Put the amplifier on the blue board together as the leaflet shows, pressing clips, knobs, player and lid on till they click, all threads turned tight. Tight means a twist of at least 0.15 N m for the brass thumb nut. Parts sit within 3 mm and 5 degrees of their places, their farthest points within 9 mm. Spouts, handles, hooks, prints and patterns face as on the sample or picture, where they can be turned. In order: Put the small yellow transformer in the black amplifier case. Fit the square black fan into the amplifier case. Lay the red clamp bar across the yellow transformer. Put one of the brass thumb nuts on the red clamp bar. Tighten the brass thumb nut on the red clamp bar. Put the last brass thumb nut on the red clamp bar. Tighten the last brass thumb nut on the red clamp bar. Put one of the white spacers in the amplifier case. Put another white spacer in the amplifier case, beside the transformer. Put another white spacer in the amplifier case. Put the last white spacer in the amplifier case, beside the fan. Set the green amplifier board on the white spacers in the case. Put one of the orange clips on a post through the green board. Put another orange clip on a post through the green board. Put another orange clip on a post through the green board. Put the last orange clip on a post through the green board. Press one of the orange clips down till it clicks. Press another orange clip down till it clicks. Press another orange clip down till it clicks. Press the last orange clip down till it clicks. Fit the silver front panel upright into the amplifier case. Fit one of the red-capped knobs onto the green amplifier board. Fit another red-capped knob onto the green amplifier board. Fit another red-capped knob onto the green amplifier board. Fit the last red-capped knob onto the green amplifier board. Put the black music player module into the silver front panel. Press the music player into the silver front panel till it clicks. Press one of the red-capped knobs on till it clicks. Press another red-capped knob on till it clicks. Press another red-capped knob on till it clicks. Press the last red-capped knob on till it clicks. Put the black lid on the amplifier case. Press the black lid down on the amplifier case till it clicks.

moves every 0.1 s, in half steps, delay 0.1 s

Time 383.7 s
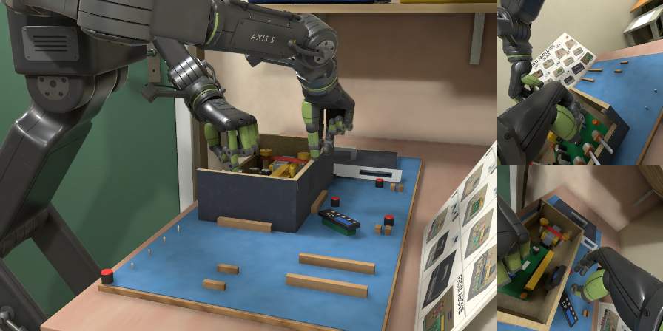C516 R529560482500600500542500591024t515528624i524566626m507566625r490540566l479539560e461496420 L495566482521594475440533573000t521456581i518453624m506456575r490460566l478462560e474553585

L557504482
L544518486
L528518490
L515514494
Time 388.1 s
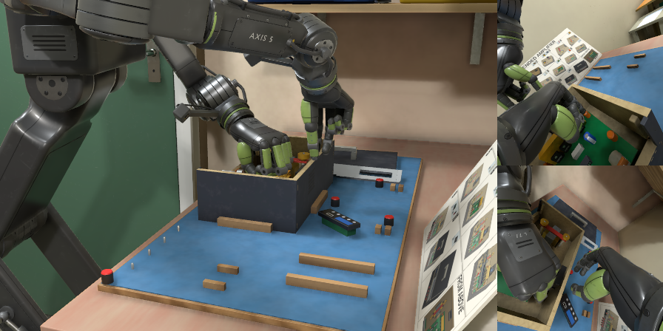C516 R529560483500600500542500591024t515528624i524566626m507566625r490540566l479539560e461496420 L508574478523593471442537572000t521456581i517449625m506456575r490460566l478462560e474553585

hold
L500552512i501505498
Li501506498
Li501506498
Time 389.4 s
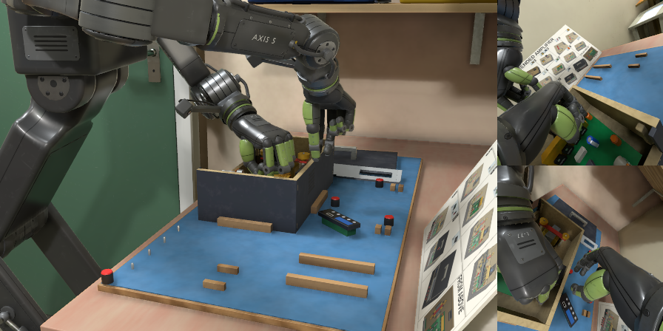C516 R529560482500600500542500591024t515528624i524566626m507566625r490540566l479539560e461495420 L509572477521594475440533573000t521456581i518459622m506456575r490460566l478462560e477551583

L503460519497496504500i499496502
L508458529495490505500i499496502
L514456544495482509500i499496501
L522458560494474513500
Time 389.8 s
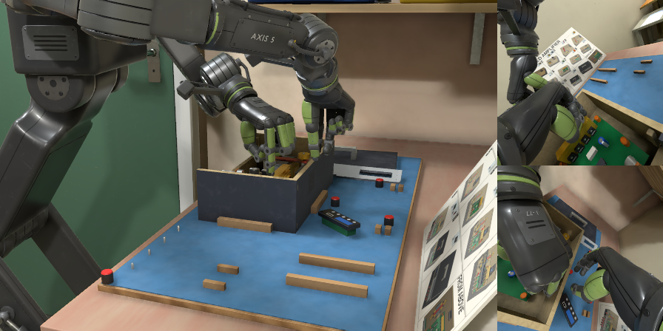C516 R529560482500600500542500591024t515528624i524566626m507566625r490540566l479539560e460495420 L510563482520594474436533569000t521456581i518454624m506456575r490460566l478462560e478550585

L526472570494468517500i500498501e497504532
L526490574492466517500i500498501e491508537
L526516570492468517500
L525534566494470515500
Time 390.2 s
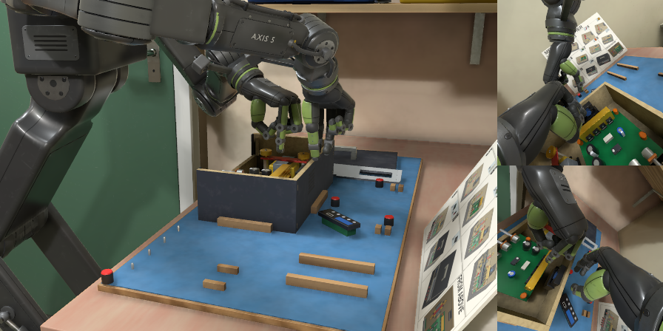C516 R529560483500600500542500591024t515528624i524566626m507566625r490540566l479539560e460495420 L515559497515595472418528550000t521456581i518453624m506456575r490460566l478462560e475552594

L517542551496476512500
L509542534497484508500
L505538519497492504500
L503532510500496502500
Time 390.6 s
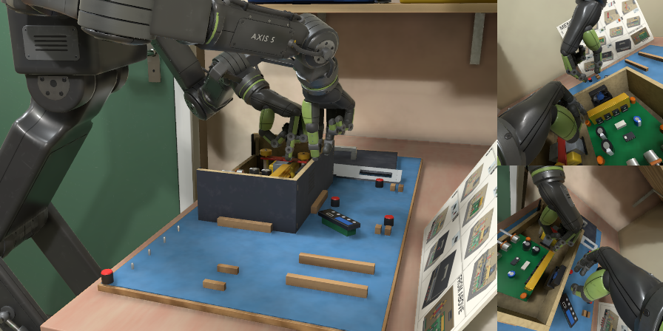C516 R529560482500600500542500591024t515528624i524566626m507566625r490540566l479539560e460495420 L519568506511595470409522536000t521456581i518452625m506456575r490460566l478462560e469556599

L499518504
L498506502
hold
hold
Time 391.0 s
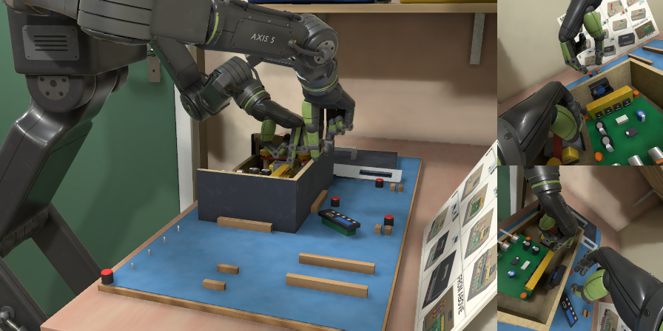C516 R529560482500600500542500591024t515528624i524566626m507566625r490540566l479539560e460495420 L519572506511595471409521535000t521456581i518452625m506456575r490460566l478462560e468556599

L497502504
L497508504
L497514506
L495518505
L495520507
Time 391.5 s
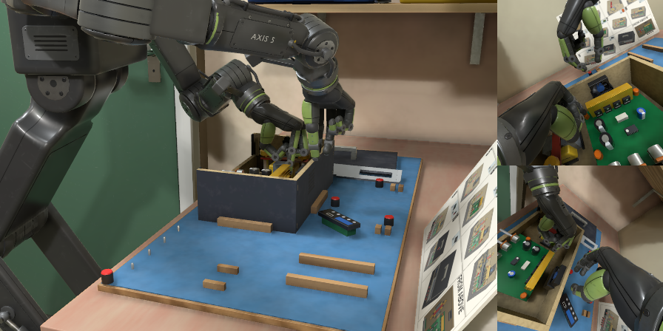C516 R529560482500600500542500591024t515528624i524566626m507566625r490540566l479539560e460495420 L519574507511595470409522535000t521456581i518452625m506456575r490460566l478462560e467557600

L493528509
L492536511
L492542511i499501500
L492546511
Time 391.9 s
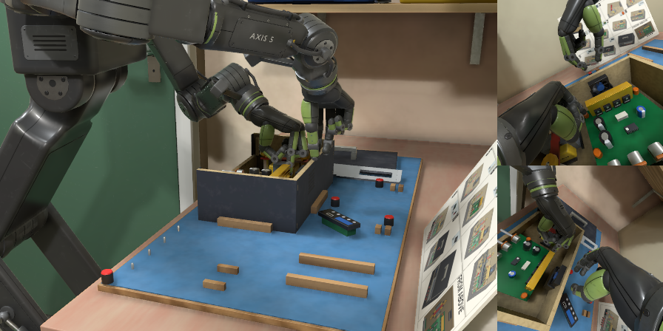C516 R529560482500600500542500591024t515528624i524566626m507566625r490540566l479539560e461496420 L518574507513594468409524535000t521456581i518451625m506456575r490460566l478462560e466557601

L492548511
L492550513
hold
hold
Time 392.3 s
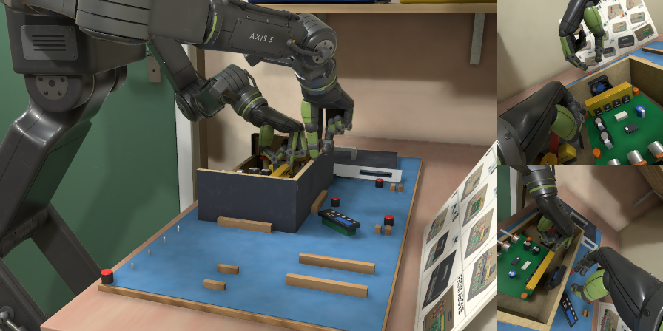C516 R529560482500600500542500591024t515528624i524566626m507566625r490540566l479539560e461496420 L518574507514593467410525535000t521456581i517451625m506456575r490460566l478462560e465557602

hold
L495538509e501500504
L495526507
L497512504
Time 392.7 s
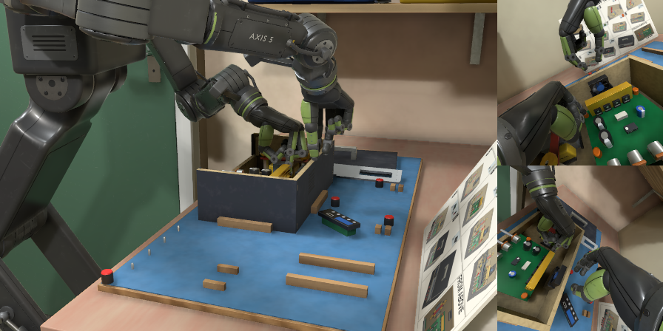C516 R529560482500600500542500591024t515528624i524566626m507566625r490540566l479539560e461496420 L518574507513594468409524535000t521456581i517451625m506456575r490460566l478462560e467557602

L500498500
L500490500i500501499
L498482500
L498472500500502500500
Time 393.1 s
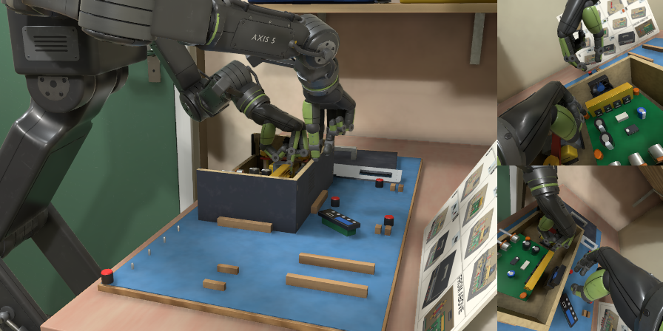C516 R529560482500600500542500591024t515528624i524566626m507566625r490540566l479539560e461496420 L519573507511595471409521535000t521456581i518454624m506456575r490460566l478462560e468556600

L496468499500504498500i500499501
L496472501502508498500
L494476501507512497500i500498501
L490476501511520495500
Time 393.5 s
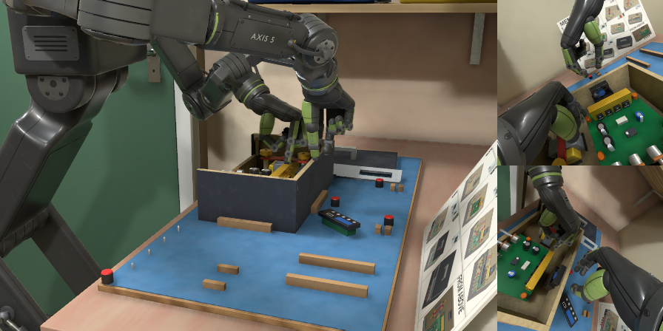C516 R529560482500600500542500591024t515528624i524566626m507566625r490540566l479539560e460496420 L518568507511595472411522539000t521456581i518454624m506456575r490460566l478462560e471554600

L486472500513528494500
L486470500513530492500
L486470500513530492500
L484472500513530492500
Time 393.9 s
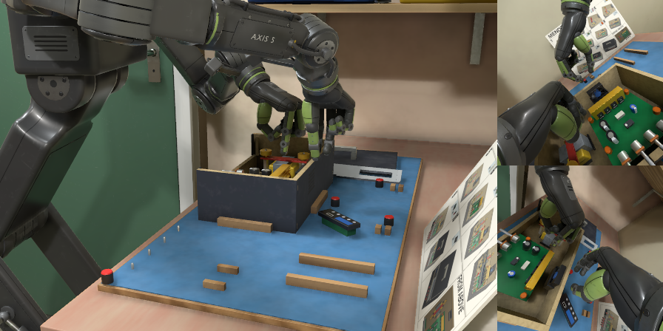C516 R529560482500600500542500591024t515528624i524566626m507566625r490540566l479539560e460496420 L516562506511597479421521558000t521456581i518453624m506456575r490460566l478462560e478550601

L484474500513530494500
L488482500511522495500
L492490501507514497500
L496496501504508499500
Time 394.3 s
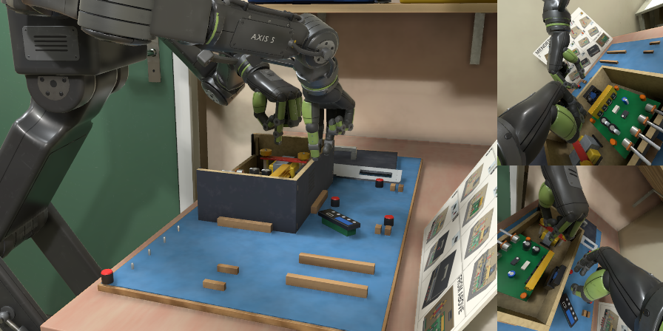C516 R529560482500600500542500591024t515528624i524566626m507566625r490540566l479539560e460496420 L513558506512598486435518573000t521456581i518453624m506456575r490460566l478462560e483545601

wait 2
L498498502
hold
Lt500499507i499490503m500500504
Lt498507527i499477505m499497521
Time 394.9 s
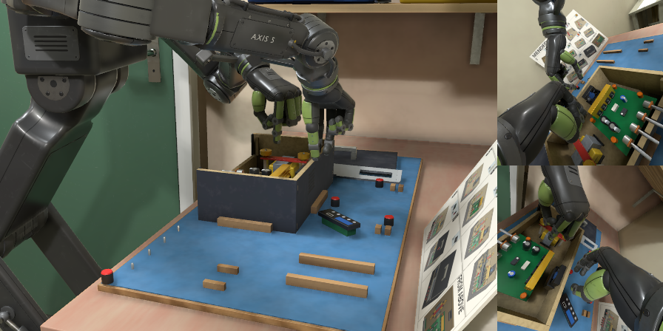C516 R529560482500600500542500591024t515528624i524566626m507566625r490540566l479539560e460496420 L513558506512598487436517575000t521456581i518453624m506456575r490460566l478462560e483545601

Lt496530541i502458503m499475542
Lt495553532i503457498m500452542
Lt497546514i506468496m501444525l501499499
Li504482496m501467507
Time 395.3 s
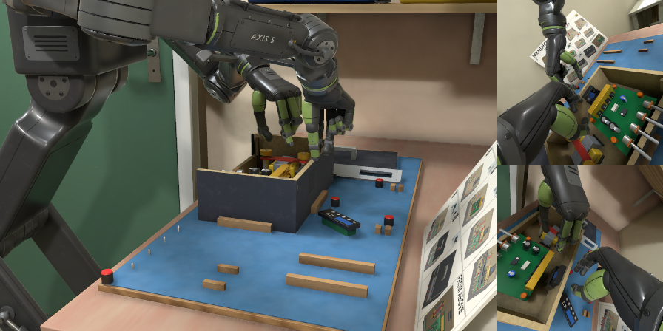C516 R529560482500600500542500591024t515528624i524566626m507566625r490540566l479539560e460496420 L513558506512598487436517575066t516495625i519407628m505421623r490460566l478462560e483545601

Lt499510498i503490497m501482500
hold
hold
Lm500499500
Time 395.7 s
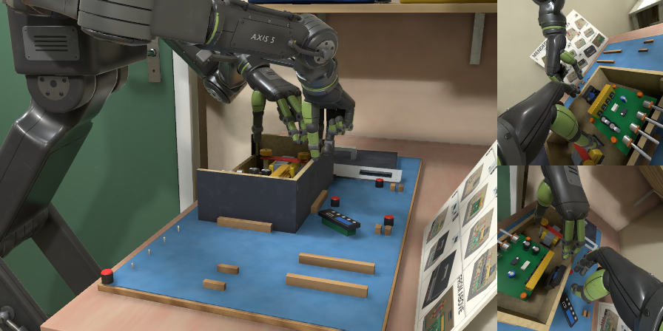C516 R529560482500600500542500591024t515528624i524566626m507566625r490540566l479539560e460496420 L513558506512598487436517575096t515512623i523394624m506394625r490460566l479461559e483545601

hold
L498486502t500483501i500516501m500512500e510490499
L496468499499500504500
L495454491502504512500t500486501i501512500m500512500
L494448483505508523500t500493500i501505500m500512500
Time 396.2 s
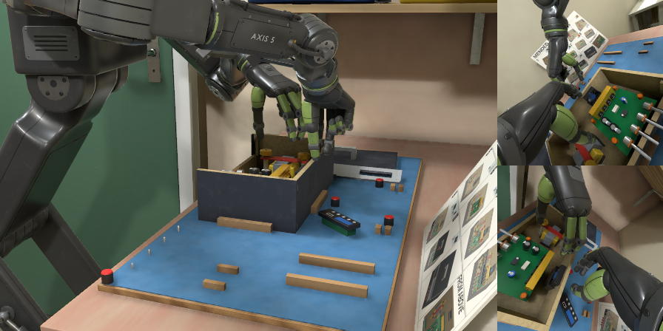C516 R529560482500600500542500591024t515528624i524566626m507566625r490540566l479539560e460495420 L512554506510599487436516575075t515497624i523409625m506405625r490460566l479461559e487542599

L495454479504512529500i500501500m500501500
L495470479502516531500t501486499i499507500m500503499r500500499l500500499
L496484485494522525500t500499500i500504500m500504500r500499500l500500501
L501496496485528518500t500490499i500506500m500508499r500499499l500500499
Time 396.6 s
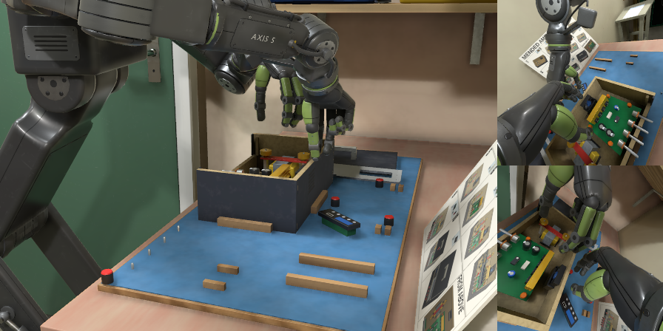C516 R529560482500600500542500591024t515528624i524566626m507566625r490540566l479539560e460496420 L511546501488599490443502582058t515486624i523415625m506411625r490460566l478461559e492537592

L505504505479528509500t500505500i500499500m500503500r500500501l501500501
L509510511476526499500
L510514518475524488500i500498500
L511516522474520482500
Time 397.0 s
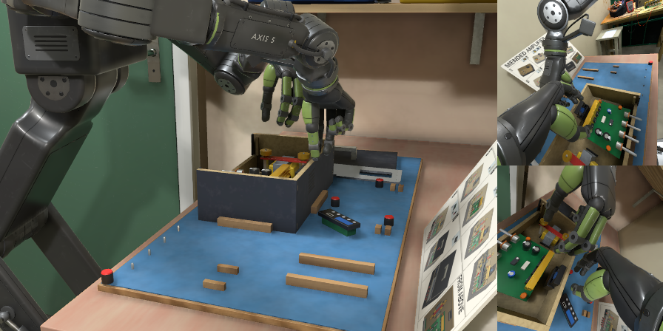C516 R529560483500600500542500591024t515528624i524566626m507566625r490540566l479539560e460495420 L512547501481596478461513591059t515489624i523415625m506416625r490460567l479461560e489540599

L511516522475516478500r500500499
L511516524475514474500
L511514524478510471500
L511512526480506467500
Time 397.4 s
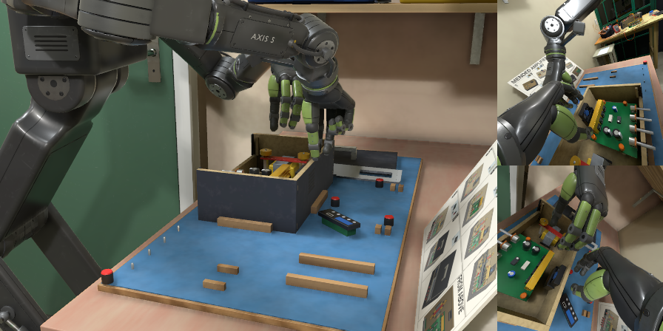C516 R529560482500600500542500591024t515528624i524566626m507566625r490540566l479539560e460495420 L515551505494593463476535591060t515491624i523415625m506416625r490460566l479461560e481545609

L509512525483502465500
L509510525485500466500
L509510523485498466500
L511510524487496464500
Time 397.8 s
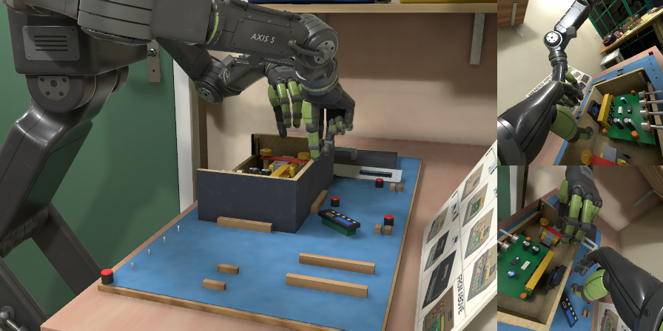C516 R529560483500600500542500591024t515528624i524566626m507566625r490540566l479539560e460496420 L518553510516586452489550586060t515491624i523415625m506416625r490460566l479461560e473548617

L511510526489494464500
L512506526491492464500
L515506524495490465500
L517506525499486465500
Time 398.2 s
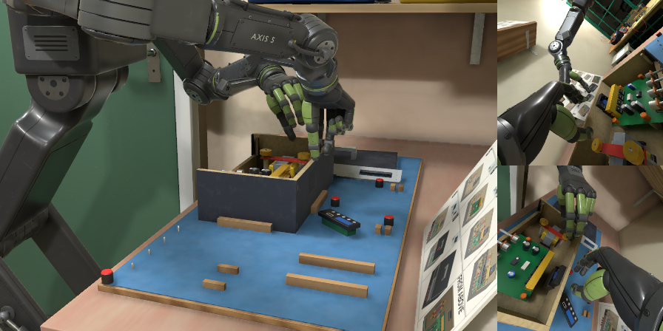C516 R529560483500600500542500591024t515528624i524566626m507566625r490540566l479539560e460496420 L522555515541574447499558581060t515491624i523415625m506416625r490460566l479461560e465550624

L517502523503482466500
L519500523506478471500
L523498521512474475500
L525496520517472480500
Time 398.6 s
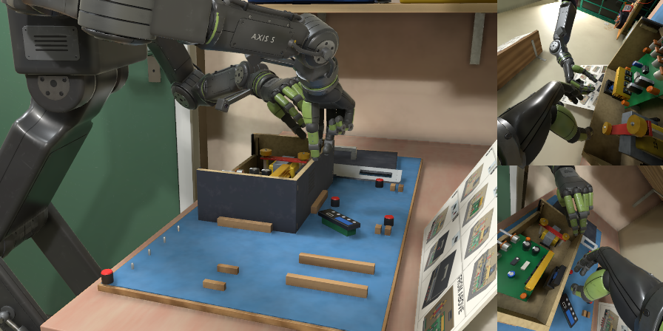C516 R529560483500600500542500591024t515528624i524566626m507566625r490540566l479539560e460496420 L528555520564564457501555583060t515491624i523415625m506416625r490460566l479461560e456556621

L526498518520472485500
L528500518523470491500
L528502516525470497500e478526424
L528506514526472502500e496516431
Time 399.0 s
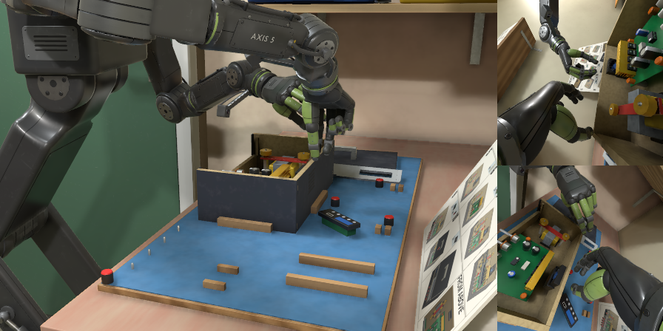C516 R529560483500600500542500591024t515528624i524566626m507566625r490540566l479539560e460496420 L534555525576562482487542590060t515491624i523415625m506416625r490460566l479461560e449563607

L527510512527476508500e527500453
L527514510527478512500e554488475
L529520510526480516500e570478488
L529526510527484522500e574472490
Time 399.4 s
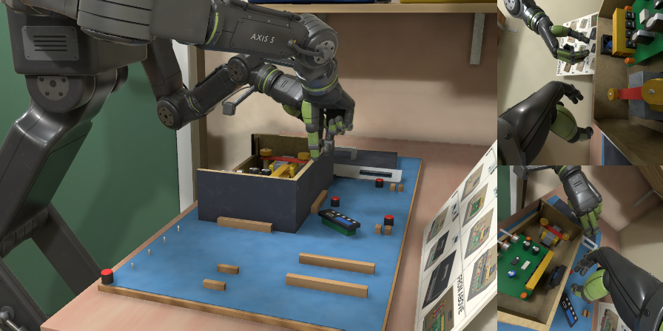C516 R529560482500600500542500591024t515528624i524566626m507566625r490540566l479539560e460496420 L540559528572569508468523592060t515491624i523415625m506416625r490460566l479461560e458561600

L527528508525488526500e572466488
L523532505522492527500e570464488
L523534507522496531500e563466485
L523534507520500533500e562460487
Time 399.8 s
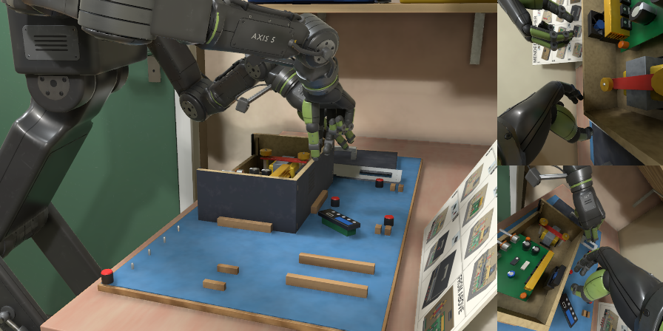C516 R529560482500600500542500591024t515528624i524566626m507566625r490540566l479539560e460496420 L546566531556578527458498591060t515491624i523415625m506416625r490460566l479461560e473554598

L521530507516504533500e560458490
L521528511514506532500
L519524511511512534500
L515520510507516533500
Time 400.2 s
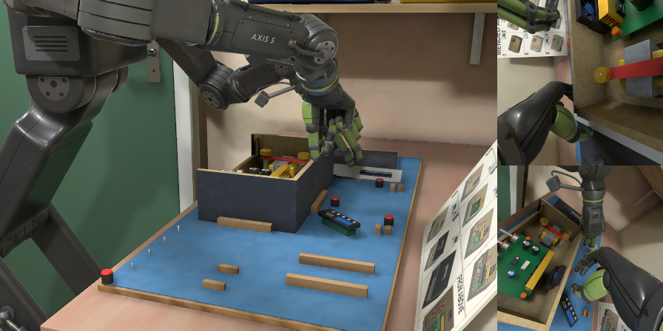C516 R529560482500600500542500591024t515528624i524566626m507566625r490540566l479539560e460496420 L550574533537586536464477591060t515491624i523415625m506416625r490460566l479461560e484546595

L514514512506520531500
L512508512502524529500
L510502514498526526500
L508500515494528525500
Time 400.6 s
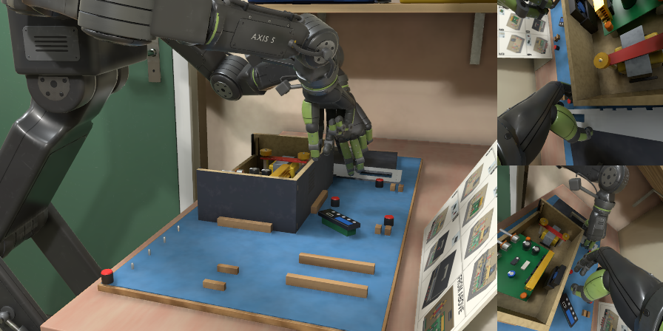C516 R529560482500600500542500591024t515528624i524566626m507566625r490540566l479539560e460496420 L553577535522591535486468594060t515491624i523415625m506416625r490460566l479461560e490539592

L506496515493528523500
L506494515493530523500
L506492515491530521500
L504494515489530519500
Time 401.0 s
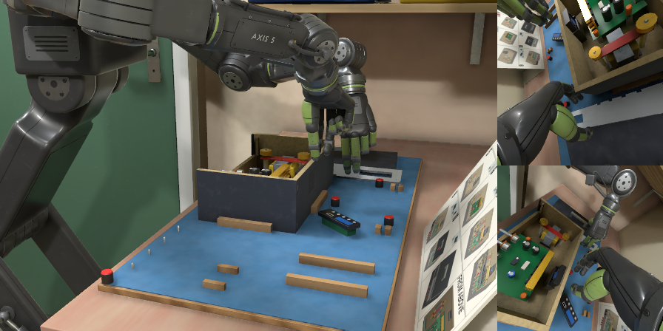C516 R529560483500600500542500591024t515528624i524566626m507566625r490540566l479539560e460496420 L555577537512596526512472595060t515491624i523415625m506416625r490460566l479461560e495533590

L502500514492526517500
L501504510494520511500
L499506508495512505500
hold
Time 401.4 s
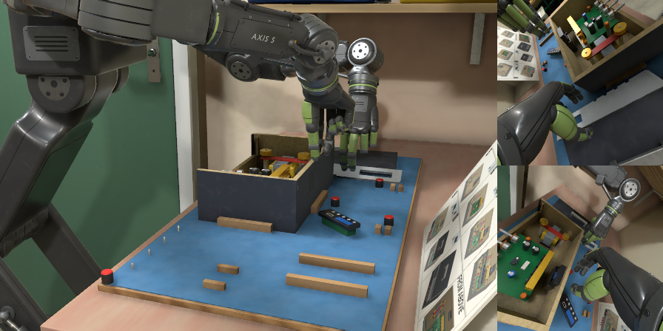C516 R529560482500600500542500591024t515528624i524566626m507566625r490540566l479539560e460496420 L555577539506598519531480593060t515491624i523415625m506416625r490460566l479461560e498528587

hold
hold
L497500504
L495504503
L493510505502500500500
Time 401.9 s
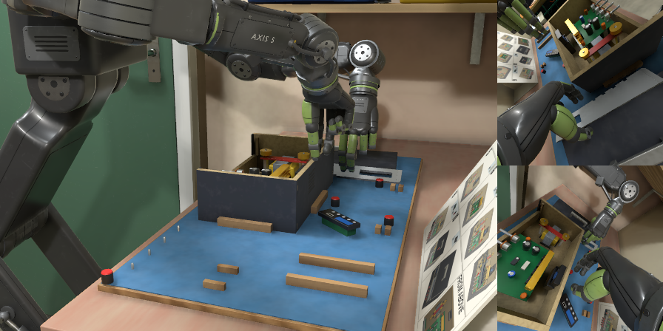C516 R529560482500600500542500591024t515528624i524566626m507566625r490540566l479539560e460496420 L555578539506598518532481593060t515491624i523415625m506416625r490460566l479461560e498529588

L491516505
L493520503500498500500
L495520503
L495514503500500500500
